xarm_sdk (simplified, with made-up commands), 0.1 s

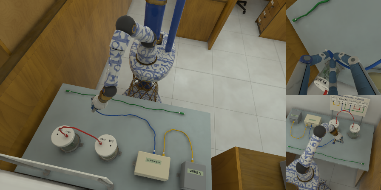R 525 -242 129, 8 -45 -89, 68 67 -28, 11, tips 0 -21 146, 10 3 146, -9 3 146. Base. Camera 951 82 1102, -52 -4 -85, -19 98 7
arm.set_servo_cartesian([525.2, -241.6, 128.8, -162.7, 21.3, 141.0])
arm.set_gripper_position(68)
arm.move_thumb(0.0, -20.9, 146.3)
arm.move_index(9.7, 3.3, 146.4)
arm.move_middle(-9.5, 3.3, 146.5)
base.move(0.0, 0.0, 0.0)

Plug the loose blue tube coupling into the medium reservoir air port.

arm.set_servo_cartesian([545.6, -220.7, 147.3, -171.2, 23.0, 131.8])
arm.set_gripper_position(0)
arm.move_thumb(0.0, -21.0, 146.3)
arm.move_index(-0.6, 3.2, 142.1)
arm.move_middle(1.5, 1.8, 140.9)
base.move(0.1, 0.0, 0.0)
